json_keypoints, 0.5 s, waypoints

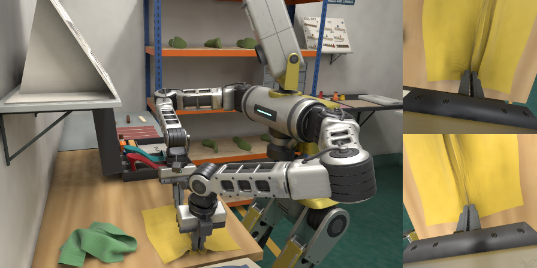R 385 -28 15, 3 22 -97, 99 -13 0, 3. L 414 180 15, -2 -23 -97, -99 14 -1, 4. Base. Camera 710 824 531, -40 -87 -30, -91 41 2
{"right": {"points": [381.6, -55.1, 132.2, 373.8, -26.7, 15.3, 396.2, -29.7, 15.3]}, "left": {"points": [417.1, 207.6, 132.3, 402.0, 182.2, 15.4, 426.3, 178.8, 15.6]}, "base": [0.0, 0.0, 0.000]}

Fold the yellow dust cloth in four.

{"right": {"points": [359.4, -75.0, 195.5, 349.9, -48.0, 78.3, 375.2, -51.3, 78.3]}, "left": {"points": [392.8, 185.4, 195.4, 379.7, 160.9, 78.3, 399.5, 158.2, 78.3]}, "base": [-0.2, 0.1, 0.000]}
